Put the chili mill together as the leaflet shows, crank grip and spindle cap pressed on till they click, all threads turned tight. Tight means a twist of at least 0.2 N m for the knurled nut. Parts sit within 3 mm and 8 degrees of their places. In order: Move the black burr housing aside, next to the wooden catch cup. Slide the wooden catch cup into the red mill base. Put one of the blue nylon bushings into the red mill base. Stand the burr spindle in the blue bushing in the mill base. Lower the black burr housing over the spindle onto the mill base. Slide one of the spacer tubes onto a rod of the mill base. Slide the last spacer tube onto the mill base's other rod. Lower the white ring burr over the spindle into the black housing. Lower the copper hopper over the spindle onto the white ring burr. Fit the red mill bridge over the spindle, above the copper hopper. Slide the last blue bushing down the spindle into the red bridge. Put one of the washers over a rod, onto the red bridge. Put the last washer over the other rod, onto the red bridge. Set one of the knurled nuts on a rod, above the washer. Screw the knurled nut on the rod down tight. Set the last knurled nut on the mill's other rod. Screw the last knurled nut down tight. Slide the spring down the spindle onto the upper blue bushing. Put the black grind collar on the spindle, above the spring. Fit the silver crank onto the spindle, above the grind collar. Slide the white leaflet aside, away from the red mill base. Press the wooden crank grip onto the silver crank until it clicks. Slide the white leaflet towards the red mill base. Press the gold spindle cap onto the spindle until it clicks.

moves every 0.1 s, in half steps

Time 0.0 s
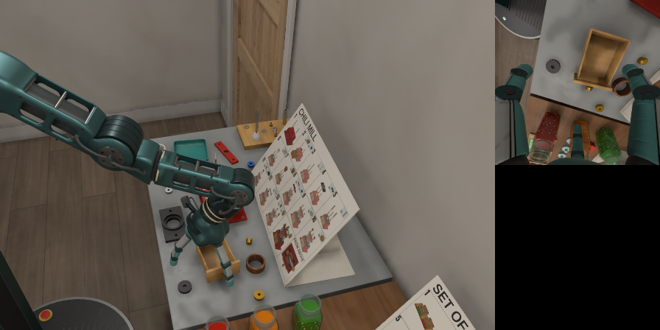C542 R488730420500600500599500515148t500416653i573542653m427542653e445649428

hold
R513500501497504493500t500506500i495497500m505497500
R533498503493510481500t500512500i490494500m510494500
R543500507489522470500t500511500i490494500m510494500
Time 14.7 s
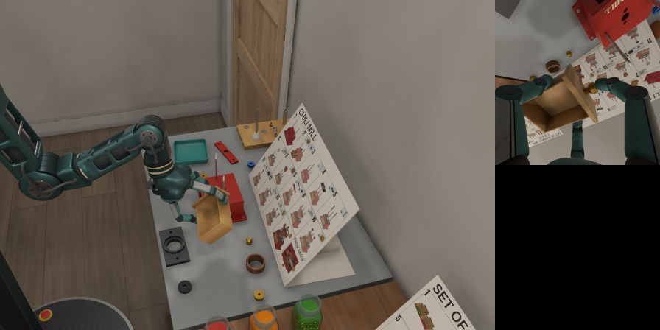C542 R486712450569571514550439561078t500448652i535520652m457525652e396682438

R435518561467432514500t499517498m516479495
R433522555468434516500t499517498m516479495
R433526549466434517500t499517498m516479495
R433528542466434517500t499517498m516479495
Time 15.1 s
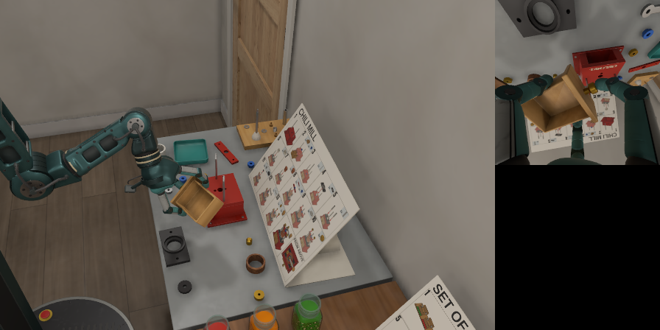C542 R471717462550583524517463591078t500448652i535520652m457525652e389684439

R434530535465434520500t499517498m516479495
R437534530465436520500t499516498m516479495
R445538525465438520500t499516498m516479495
R453542522463436520500t499517498m516479495
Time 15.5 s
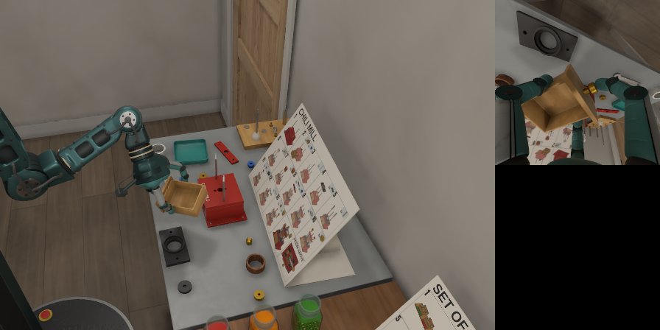C542 R457725468526595518475489596078t500448652i535520652m457525652e384684439

R464546524463436522500t499517498m516479495
R478550527468438523500t499517498m516479495
R496550536474442522500t499517498m516479495
R511546541482450520500t499517498m516479495
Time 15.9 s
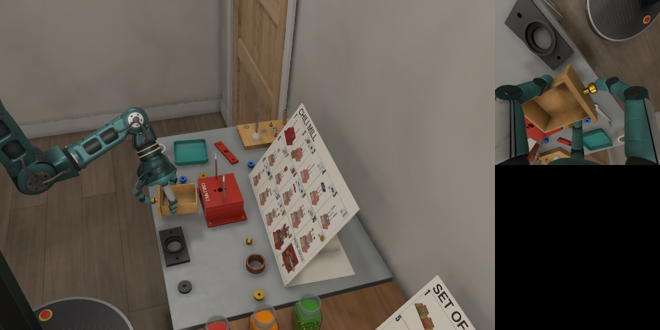C542 R453736474504600502435501576078t500448652i535520652m457525652e387684443

R514542531492468512500t499517498m516479495
R508540516498486505500t499517498m516479495
R502538506t499517498m516479495
R500532500t499517498m516479495
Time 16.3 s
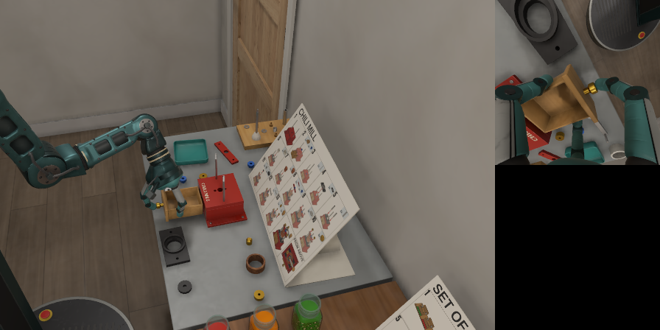C542 R455745477500600500428500569078t500448652i535520652m457525652e391682447

R499520498t499517498m516479495
Rt499517498m516479495
Rt499517498m516479495
Rt499517498m516479495
Rt499517498m516479495
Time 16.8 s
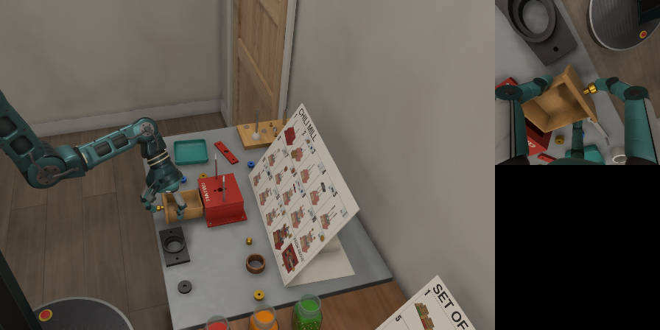C542 R455747477500600500428500569078t500448652i535520652m457525652e391682447

Rt499517498m516479495
Rt499517498m516479495
Rt499517498m516479495
Rt499517498m516479495
Rt499517498m516479495
Rt499517498m516479495
R500498500500498500500t499517498m516479495
Rt499517498m516479495
R506498500t499517498m516479495
R511498502499500498500t499517498m516479495
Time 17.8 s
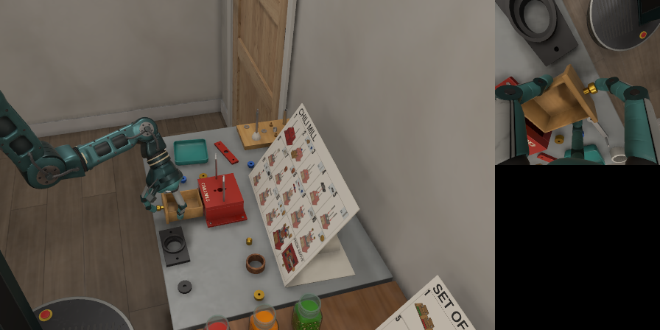C542 R455746477500600500427500569078t500448652i535520652m457525652e391682447

R517498504t499517498m516479495
R519500506t499516498m516479495
R529498508t499516498m516479495
R541500512t499516498m516479495
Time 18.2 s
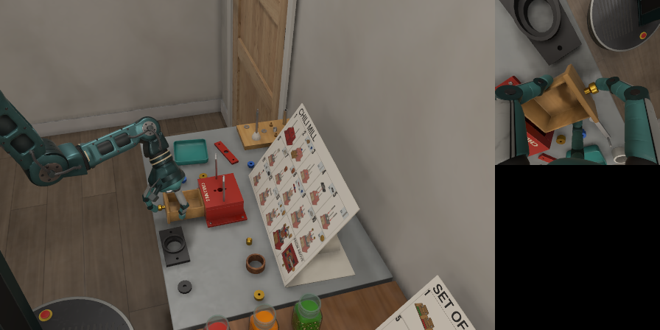C542 R456746477500600499427500569079t500448652i536521652m457525652e394681449

R549500516i487492496m521488496
R551500515
R545500513
R541498512
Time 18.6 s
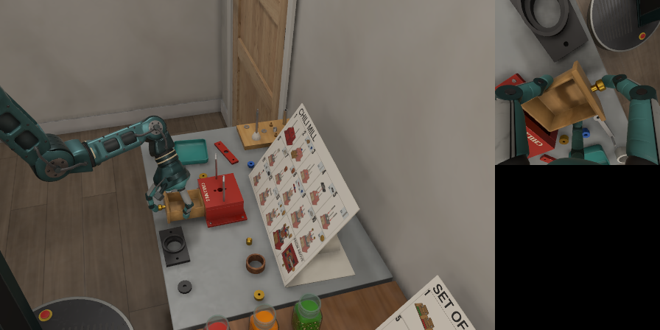C542 R459746478498600498427500569085t500448652i544526652m457525652e397680451

hold
hold
hold
hold
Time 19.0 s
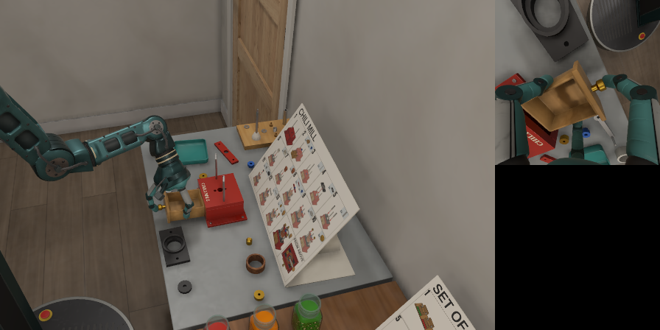C542 R459746478498600498427500569086t500448652i545526652m457525652e398680451

R538500511
hold
hold
R524498508
R510498503
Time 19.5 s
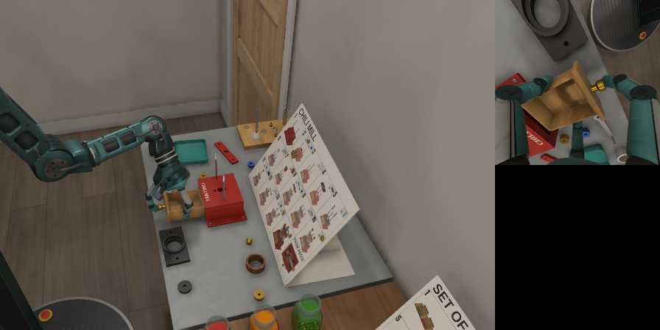C542 R459746478499600499427500569086t500448652i544526652m456525652e397680451

R497498499
R486498497
R474496493
R469496490i483490496m522487495
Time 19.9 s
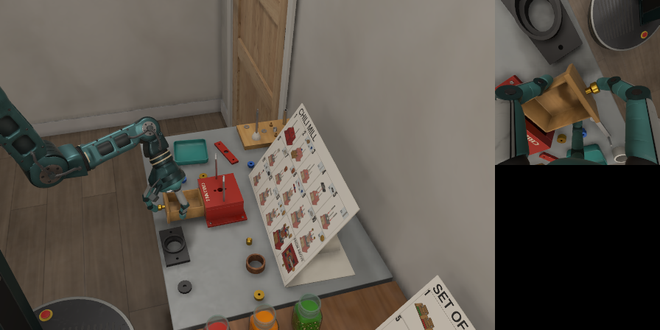C542 R456746477501600500427501569079t500448652i535520651m456525652e392682448

R481498494t500517498i490494498m523486495
R493500498t500518497i494497499m523485495
Rm522485495
Rt500517498m521485495
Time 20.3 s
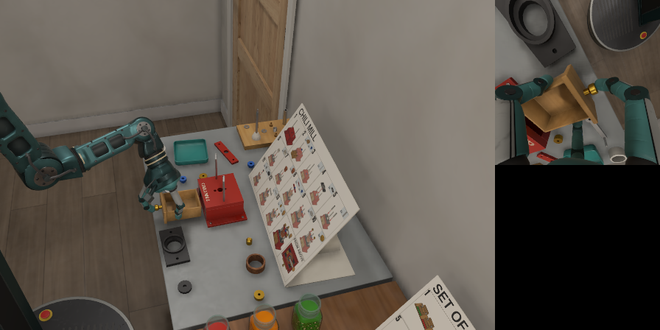C542 R454746477501600500427501569078t500448652i534520651m456525652e390683446

Rt500516498m520485496
Rm520484496
Rt500517498m520483495
Rm520482495
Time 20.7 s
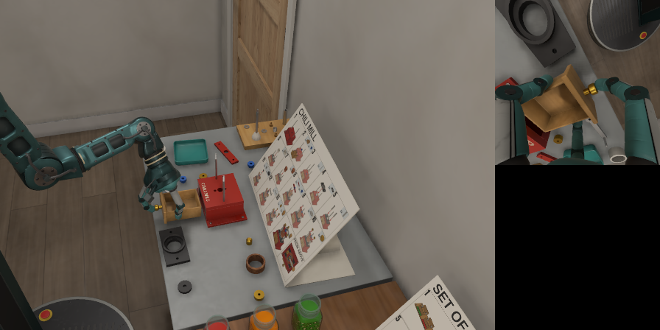C542 R454746476501600500427501569078t500448652i534520651m456525652e390683446

Rm520481495
Rm519481495
Rt499517498m519481495
R502502499501500497500t499517498m519480495
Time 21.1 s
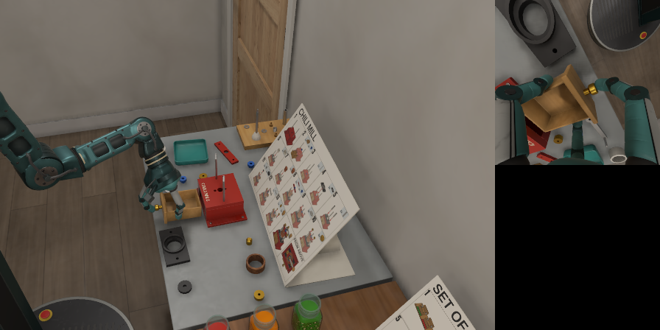C542 R454746477501600500427501569078t500448652i534520651m456525652e390683446

R504502500502498495500t499517497i495497499m519480494
R507502502t499517497m518479494
R511502502501500497500t499517498m518479495
R514500503t499516498i496498499m517480495
